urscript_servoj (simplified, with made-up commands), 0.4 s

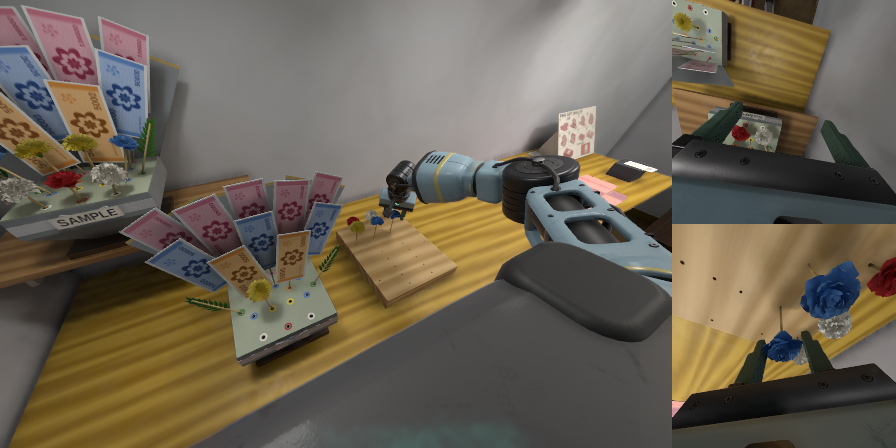R joints 95 51 -112 66 -101 59 -114, 572 -506 132, 24 -24 -94, 69 72 0, 48. L joints 138 35 -107 53 -68 115 -162, 501 359 571, 0 1 -100, 1 100 1, 110. Torso joints 517. Base. Head -26 41. Camera 88 -37 649, 68 -33 -66, -43 -90 0
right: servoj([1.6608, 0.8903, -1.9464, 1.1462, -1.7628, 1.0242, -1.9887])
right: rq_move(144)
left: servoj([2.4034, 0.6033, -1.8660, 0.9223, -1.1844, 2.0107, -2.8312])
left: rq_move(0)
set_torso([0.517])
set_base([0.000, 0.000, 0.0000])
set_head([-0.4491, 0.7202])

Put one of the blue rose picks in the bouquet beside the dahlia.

right: servoj([1.7240, 0.9057, -1.9657, 1.1794, -1.7436, 1.0663, -1.9928])
right: rq_move(158)
left: servoj([2.4004, 0.6028, -1.8667, 0.9210, -1.1845, 2.0097, -2.8324])
set_base([0.000, 0.000, -0.0004])
set_head([-0.4480, 0.7200])
